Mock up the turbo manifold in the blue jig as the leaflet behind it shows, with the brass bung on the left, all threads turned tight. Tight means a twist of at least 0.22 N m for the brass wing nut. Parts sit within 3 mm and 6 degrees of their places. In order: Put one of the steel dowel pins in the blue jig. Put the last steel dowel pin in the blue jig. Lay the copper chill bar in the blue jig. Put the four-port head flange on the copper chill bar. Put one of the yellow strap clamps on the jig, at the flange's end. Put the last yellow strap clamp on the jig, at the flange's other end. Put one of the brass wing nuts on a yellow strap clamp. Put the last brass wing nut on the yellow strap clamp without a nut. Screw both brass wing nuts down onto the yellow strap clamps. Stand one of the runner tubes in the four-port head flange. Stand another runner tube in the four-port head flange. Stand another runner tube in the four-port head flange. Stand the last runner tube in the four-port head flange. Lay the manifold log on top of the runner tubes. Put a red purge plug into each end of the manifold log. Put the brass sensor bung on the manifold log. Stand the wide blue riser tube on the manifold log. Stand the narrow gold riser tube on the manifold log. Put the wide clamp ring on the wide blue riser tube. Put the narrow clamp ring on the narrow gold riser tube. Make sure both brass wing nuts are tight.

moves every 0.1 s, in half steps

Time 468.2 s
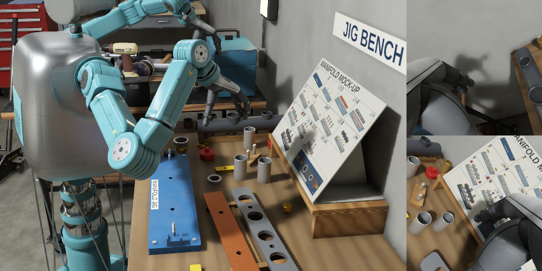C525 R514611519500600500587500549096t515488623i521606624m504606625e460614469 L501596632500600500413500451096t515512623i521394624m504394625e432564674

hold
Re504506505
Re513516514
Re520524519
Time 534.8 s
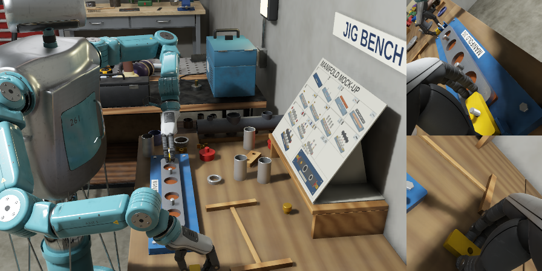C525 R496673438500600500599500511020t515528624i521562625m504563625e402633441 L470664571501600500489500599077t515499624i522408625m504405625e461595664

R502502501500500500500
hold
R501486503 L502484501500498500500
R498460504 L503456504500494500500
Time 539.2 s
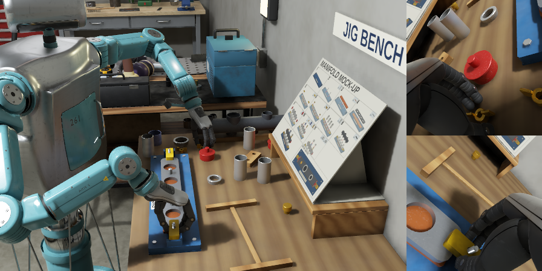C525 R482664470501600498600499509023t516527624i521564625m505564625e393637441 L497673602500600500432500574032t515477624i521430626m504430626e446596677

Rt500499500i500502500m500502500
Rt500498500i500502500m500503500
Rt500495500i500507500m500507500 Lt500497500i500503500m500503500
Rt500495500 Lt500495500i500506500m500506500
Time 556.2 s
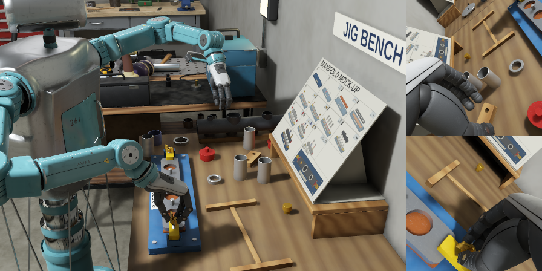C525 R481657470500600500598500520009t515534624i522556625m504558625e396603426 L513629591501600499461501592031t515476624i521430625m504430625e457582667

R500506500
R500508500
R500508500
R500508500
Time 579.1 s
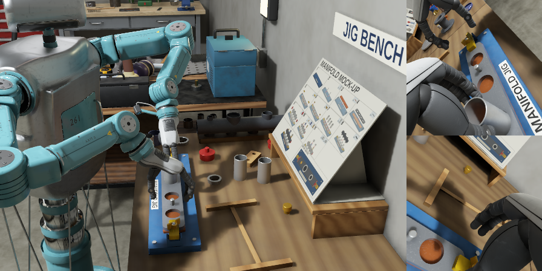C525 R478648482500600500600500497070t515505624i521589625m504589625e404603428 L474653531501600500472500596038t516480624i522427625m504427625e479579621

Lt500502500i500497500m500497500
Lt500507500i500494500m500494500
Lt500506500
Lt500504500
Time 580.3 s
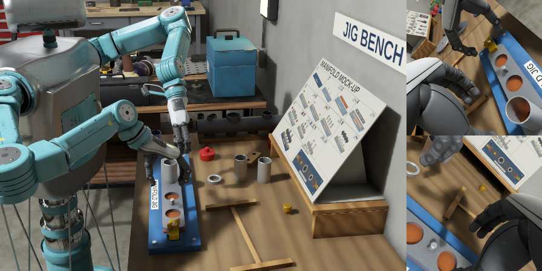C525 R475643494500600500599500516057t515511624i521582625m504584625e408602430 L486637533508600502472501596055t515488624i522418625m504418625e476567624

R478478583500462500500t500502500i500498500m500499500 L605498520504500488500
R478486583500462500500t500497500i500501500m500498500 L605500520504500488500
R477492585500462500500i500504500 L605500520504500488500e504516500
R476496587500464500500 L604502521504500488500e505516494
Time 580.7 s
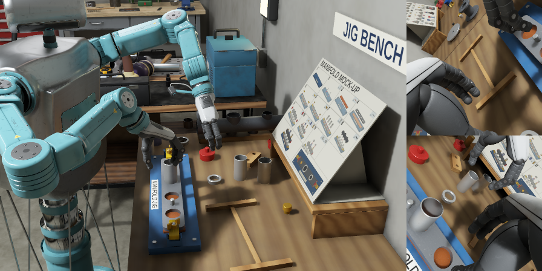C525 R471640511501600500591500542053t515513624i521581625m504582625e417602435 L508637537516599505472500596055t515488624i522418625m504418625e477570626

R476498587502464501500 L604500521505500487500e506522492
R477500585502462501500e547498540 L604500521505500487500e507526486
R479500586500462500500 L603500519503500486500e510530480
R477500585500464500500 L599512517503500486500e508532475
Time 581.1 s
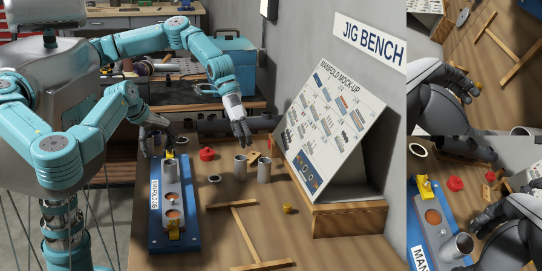C525 R466639530500600500576500565055t515512624i521582625m504582625e428602444 L530637541524597507472500596055t515488624i522418625m504418625e479576623

R476500587500464500500 L594530519504500488500
R477500585502462501500 L573546515504500488500
R477502585502462501500 L543564508503500490500
R477500585500464500500 L517554502502500492500
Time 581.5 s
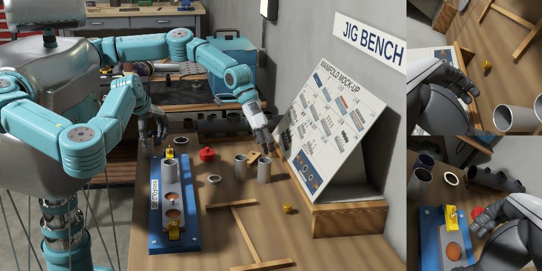C525 R461640548500600500555500583055t515512624i521582625m504582625e437603456 L546646545531595509472500596055t515488624i522418625m504418625e480585617

R476500587500464500500 L504528500
R476500587500462500500
R477500585502462501500
R477500585502464501500
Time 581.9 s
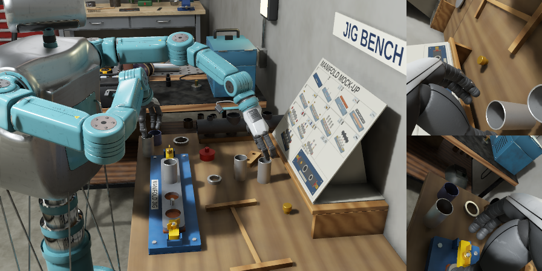C525 R456639566500600500531501595055t515512624i521582625m504582625e445603472 L546650545533594510472500596055t515488624i522418625m504418625e480587616

R477500585500464500500
R477504585501464498500
R478514583503464499500e515486577
R482530567502466501500e509488563
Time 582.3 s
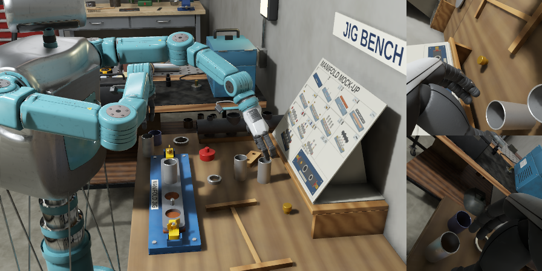C525 R451641584500600500504500600055t515512624i521582625m504582625e449602489 L546650545533594510472500596055t515488624i522418625m504418625e480587616

R491548540500470500500e502510541
R495546518501480498500
R500526504
R499506502
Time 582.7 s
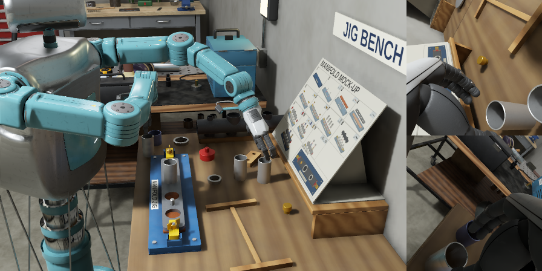C525 R450649590500600500489500599055t515512624i521582625m504582625e449604495 L546650545533594510472500596055t515488624i522418625m504418625e480587616

hold
hold
R500522500
R500546500t500504500i500497500m500497500
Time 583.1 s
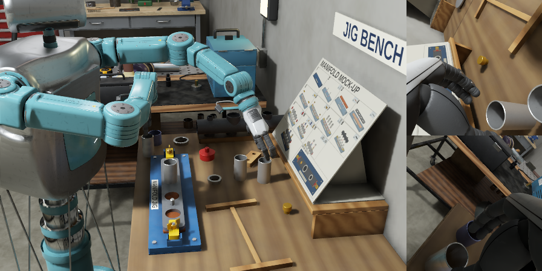C525 R449650590501600500489500599055t515512624i521582625m504582625e449605495 L546650545533594510472500596055t515488624i522418625m504418625e480587616

R500552500i500498500m500499500
R500544500t500510500i500494500m500497500
R500526500t500501500i500499500m499500500
Rt500507500i500495500m500497500
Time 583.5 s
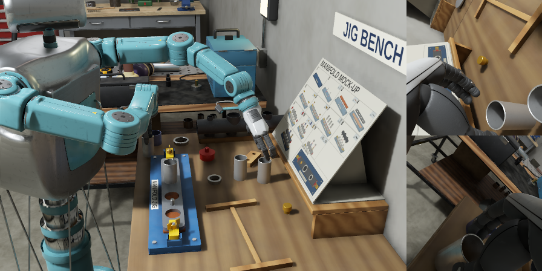C525 R449659590500600500489500599045t515519624i521577625m504579625e448610495 L546650545533594510472500596055t515488624i522418625m504418625e480587616

Rt500497500i500501500m500499500
Rt500501500i500498500m500498500
Rt500499500i500495500m500495500
Ri500495500
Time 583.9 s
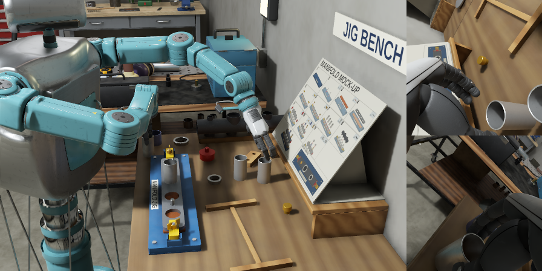C525 R449659590501600500489500599041t515518624i521573625m504575625e448610495 L546650545533594510472500596055t515488624i522418625m504418625e480587616

Rt500499500i500495500m500495500
Ri500495500m500495500
Ri500499500m500495500
Ri500501500m500495500
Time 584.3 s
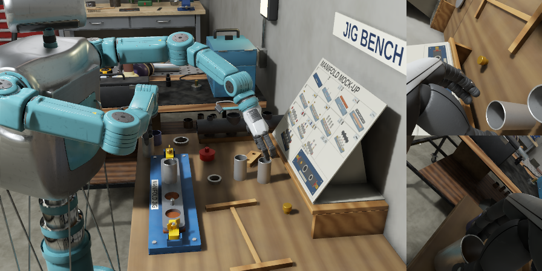C525 R449659590501600500489500599038t515517624i521570625m504570625e448610495 L546650545533594510472500596055t515488624i522418625m504418625e480587616

Rt500501500i500499500m500501500
Rt500508499i500494499m500499499
Rt501512498i500492498m500498499
Rt500509499i500495499
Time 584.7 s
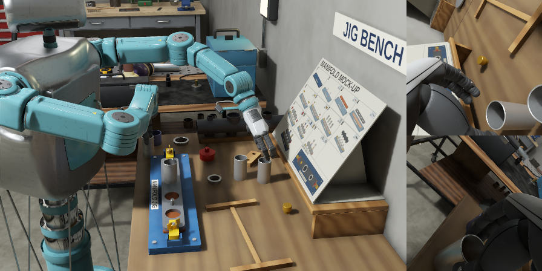C525 R449659590501600500489500599035t515519624i521569625m504570625e448610495 L546650545533594510472500596055t515488624i522418625m504418625e480587616

Rt501510499i499494499m500497499
Rt501511498i499493498m500496499
Rt501512498i499492498
Rt501514498i500490498m500494499
hold
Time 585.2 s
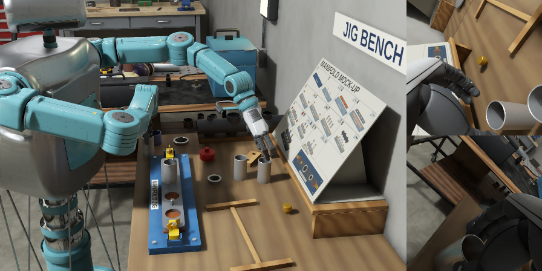C525 R449659590501600500489500599035t515519624i521568625m504569625e448610495 L546650545533594510472500596055t515488624i522418625m504418625e480587616

R501482498t501515498i500490498
R502450496500504500500t501516497
R505424489500510500500i499490497
R510414480500512500500e509444478
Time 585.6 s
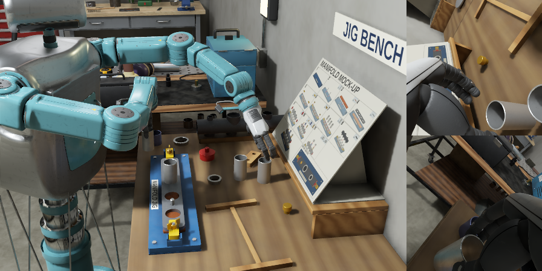C525 R450651589501600500493500600034t515519625i521568625m504569626e449606494 L546650545533594510472500596055t515488624i522418625m504418625e480587616

R522422462500514500500t501518496i499488497m501494498e507438461
R535434444500516500500t501519496e500448446
R544454426499516502500e492470431 L500500500
R550472415499516502500
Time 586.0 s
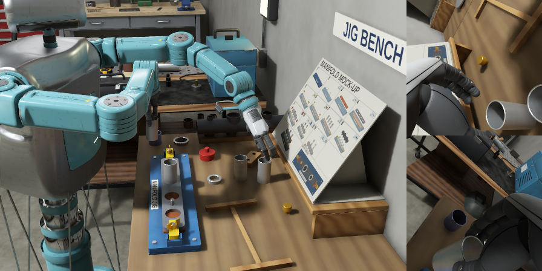C525 R456637578501600500504500600034t515519625i521567625m504569626e449596483 L546650545533594510472500596055t515488624i522418625m504418625e480587616

R553488408500518500500m500493498
R557498406500518500500
R552520412500518500500
R543548428500518500500
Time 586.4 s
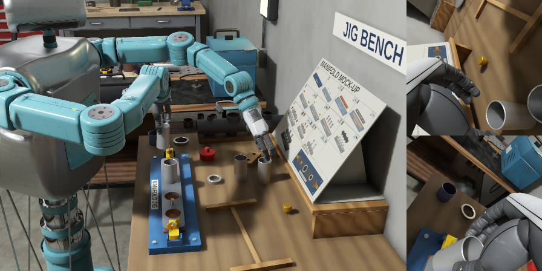C525 R468637559500600501517499599034t515519625i521567625m504569626e444597467 L546650545533594510472500596055t515488624i522418625m504418625e480587616

R529564452498514499500
R514562478498508499500
R504544493e494516495
R501520498500502500500
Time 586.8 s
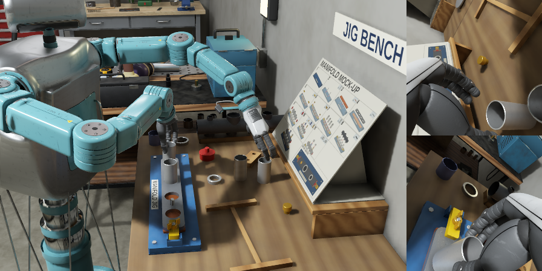C525 R472649552500600500523500597034t515519625i521567625m504569626e440603462 L546650545533594510472500596055t515488624i522418625m504418625e480587616

hold
hold
hold
R497498505499500493500
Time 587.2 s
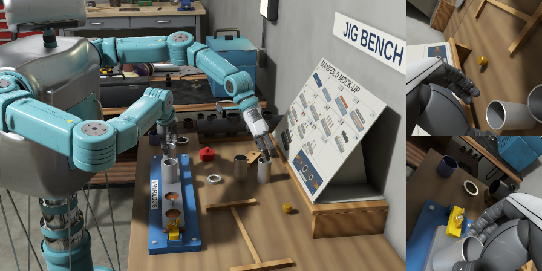C525 R472649552500600500524500597034t515519625i521567625m504569626e440603462 L546650545533594510472500596055t515488624i522418625m504418625e480587616

R495498506500500487500
R495498504499500488500
hold
R500502500500500500500
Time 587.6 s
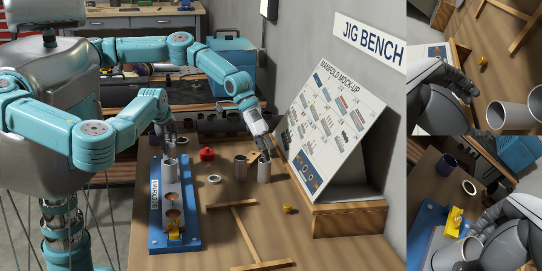C525 R471649553507600499524499597034t515519625i521567625m504569626e440603461 L546650545533594510472500596055t515488624i522418625m504418625e480587616

R500506500
R500508500
R500508500
R500510500
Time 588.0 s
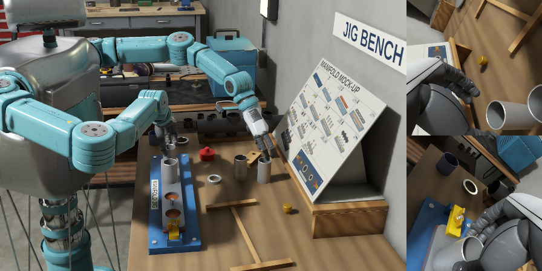C525 R471651553507600500524499597034t515519625i521567625m504569626e440604461 L546650545533594510472500596055t515488624i522418625m504418625e480587616

R502510501
R502508501
R500502500
hold
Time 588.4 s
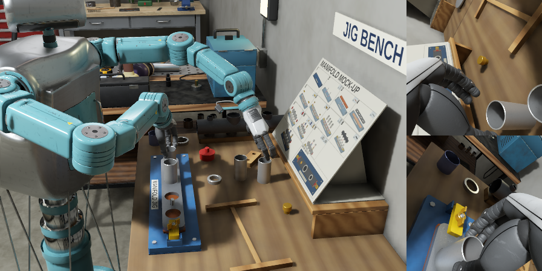C525 R471652553507600500524499597034t515519625i521567625m504569626e440605462 L546650545533594510472500596055t515488624i522418625m504418625e480587616

hold
hold
L500516500
R500500500t501514497i499492498m501494498 L500532500
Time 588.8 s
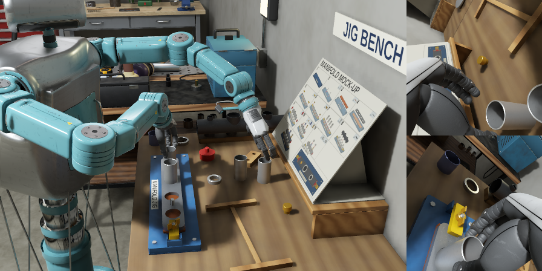C525 R471652553507600500524499597034t515519625i521567625m504569626e440605462 L546651545533594510472500596055t515488624i522418625m504418625e480588616

Rt500505499i500497499m500498499 L498540499
Rt500499500i500501500m500501500 L499536502t500497500i500503500m500503500
Rt500499500i500501500m500502500 L497532501t500496500i499502500m500501500e500512496
Rt500499500i500502500m500502500 L500526500t500490499i499506500m500503499e501510494
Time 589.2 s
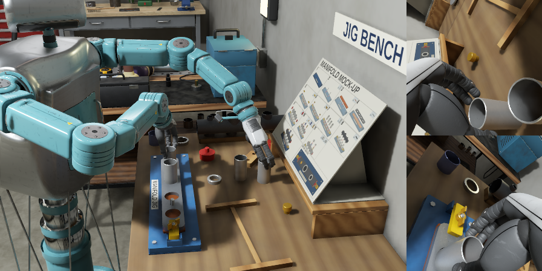C525 R471652553507600500524499597037t515517625i521569625m504570626e440605462 L546658545533594510472500596051t515486624i521420625m504420626e480592615

Rt500498500i500502500m500502500 L500516500t500499500i500501500m500501500e500506496
Rt500495500i500508500m500507500 Lt500493499i500505499m500504499
Rt500494500i500510500m500509500 Lt500503500i501500500m500501500
Rt500497500m500507500 Lt500499500i500502500m500502500
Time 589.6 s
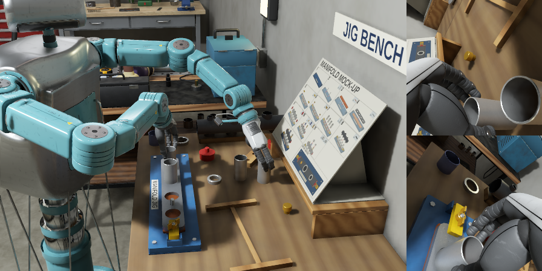C525 R472652553507600500524499597049t515513625i521576626m504577626e440605462 L546660545533594510472500596042t515480624i521424625m504423625e480592615

Rt500501500 Lt500498501i500504501m500504501
hold
Lt500496500i500505500m500505500
Lt500499500i500499500m500506500
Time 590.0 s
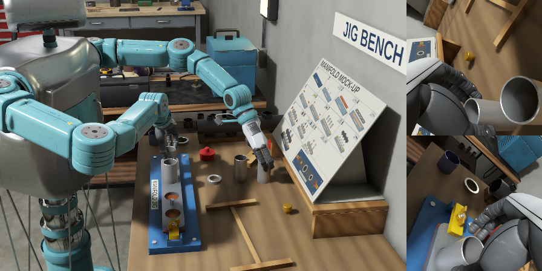C525 R472652553507600500524499597051t515514625i521580625m504580626e440605462 L546660545533594510472500596038t515479625i521427626m504426626e480592615

Li500502500m500501500
Lt500491498i500506499m500502499
Lt501484497i500511498m500504498
Lt501486497i500509498
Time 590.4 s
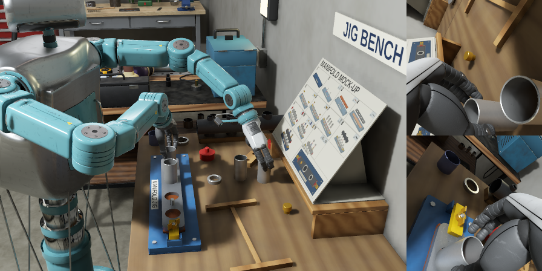C525 R472652553507600500524499597051t515514625i521580625m504580626e440605462 L546660545533594510472500596035t516478624i522429626m504428625e480592615

Lt501486497i499509498m500505499
Li499509498
Lt501486497i499510498
Lt501485497
Lm500506498
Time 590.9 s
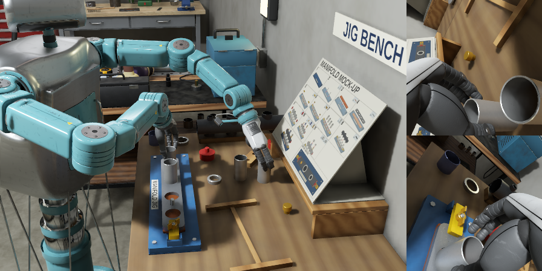C525 R472652553507600500524499597051t515514625i521580625m504580626e440605462 L546661545533594510472500596034t516478624i521429625m504428626e480592615

R500484500 Lt501484496
R500454500
R497430492 Li499511497
R493422478 Lt500483496m501506498
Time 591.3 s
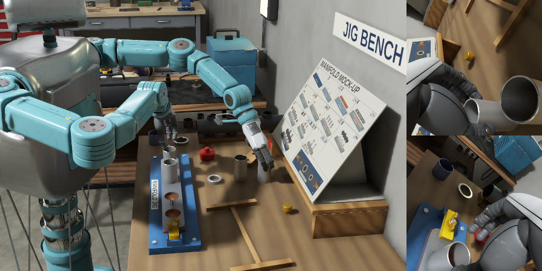C525 R471642552507600500524498597051t515514625i521580625m504580626e440600461 L546661545533594510472500596034t516478624i521429625m503428625e480592615

R489430456 L498480499
R483446433e466468443 L496448498
R478462415e452476431 L489420495t501482496
R475476404e438488424 L479410489t501481495i500512497
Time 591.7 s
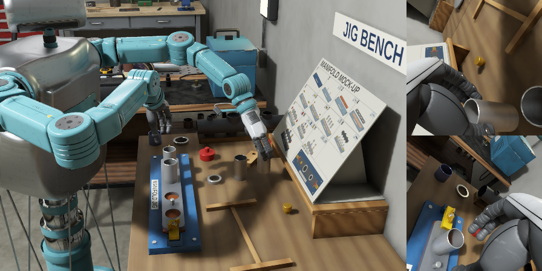C525 R467631537507600500524498597051t515514625i521580625m504580626e434594450 L545649544533594510472500596034t515478624i521429625m504428625e480587617

R475482400 L463416481
R473484399 L447428473
R475482400 L429446464e489442504
R475484400 L413462456e488442496
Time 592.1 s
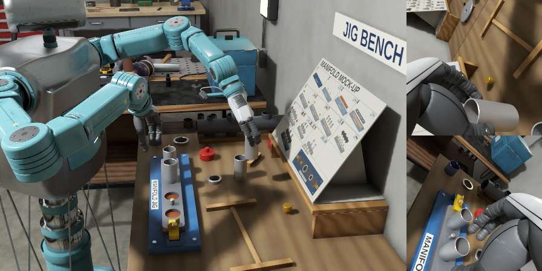C525 R462628515507600500524498597051t515514625i521580625m504580626e418593435 L532635538533594510472500596034t515477624i522429625m504428625e479575619

R473484399 L401478452e488452487
R473484399 L399490451e489458478
R475484400 L399500451
R477482401 L398500448
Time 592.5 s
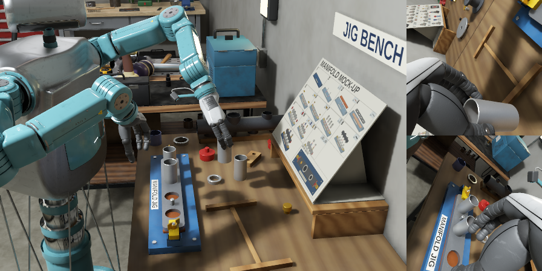C525 R456624494507600500524498597051t515514625i521580625m504580626e399593426 L511633527533594510472500596034t515477624i522429625m504428625e476565615

R478484410 L397500450
R482488426 L397498450
R487492451 L399502451e489484447
R496496478 L400510449e486488435
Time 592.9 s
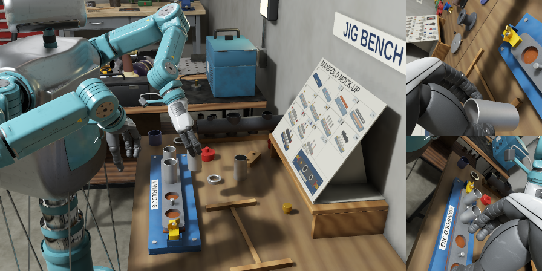C525 R453622480507600500524498597051t515514625i521580625m504580626e387592422 L489634517533594510472500596034t515477624i522429625m504428625e475562605

L411530455
L429558464
L453574478
L479568489
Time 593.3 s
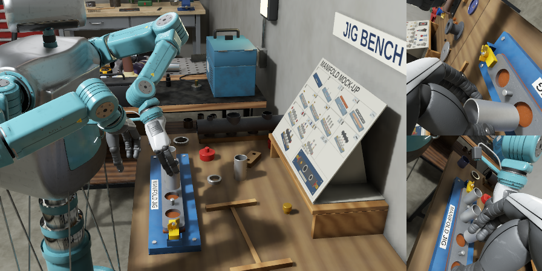C525 R453622480507600500524499597051t515514625i521580625m504580626e387592422 L476646510533594510472500596034t515477624i522429625m504428625e474567593

L493548496
L498522499
hold
hold
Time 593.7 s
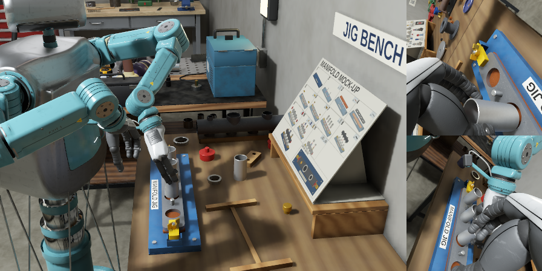C525 R453622480507600500524499597051t515514625i521580625m504580626e387592422 L476650510533594510472500596034t515477624i522429625m504428625e475572591

L500500500
hold
L498500499497500501500
hold
L500502500500500500500
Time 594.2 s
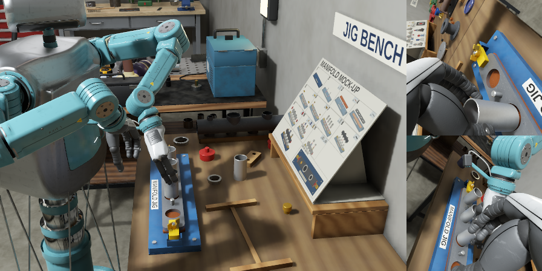C525 R453622480507600500524499597051t515514625i521580625m504580626e387592422 L475651510532594509472501596034t515477624i522429625m504428625e475573591

L500506500e496494494
R498500499 L500508500t502481495m500507498e498500495
L500506500e501506498
L500506500e501506498
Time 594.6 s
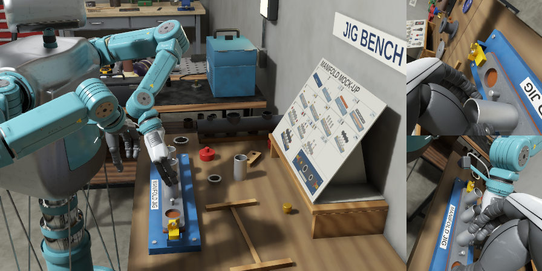C525 R453622480507600500524499597051t515514625i521580625m504580626e387592422 L475652510533594509472500596034t516477624i522429625m504428625e475573590

L502506501
L500508500
L500508500
L500506500
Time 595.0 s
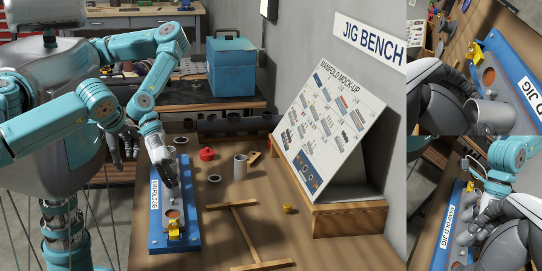C525 R453622480507600500524499597051t515514625i521580625m504580626e387592422 L476654510533594509472501596034t516477624i522429625m504428625e475574590

hold
hold
hold
hold
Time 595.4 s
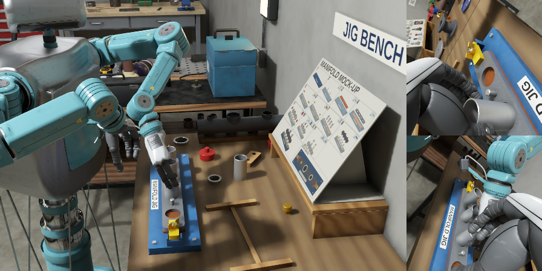C525 R453622480507600500524499597051t515514625i521580625m504580626e387592422 L476654510533594509472501596034t516477624i522429625m504428625e475574590

hold
Lt501484497i499510498m501506499
Lt500493499i500504499m500503499
Lt500501500i500499500m500499500
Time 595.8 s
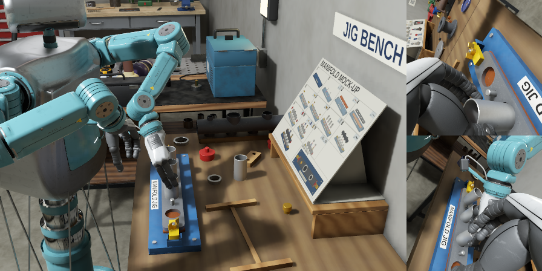C525 R453622480507600500524499597051t515514625i521580625m504580626e387592422 L476654510533594509472501596035t516478624i522428625m504428625e475574590

L500500500t500501500i500499500
Lt500501500i500499500m500498500
Lt500502500i500498500m500498500
Lt500505500i500496500m500496500
Lt500507500i500493500m500495500
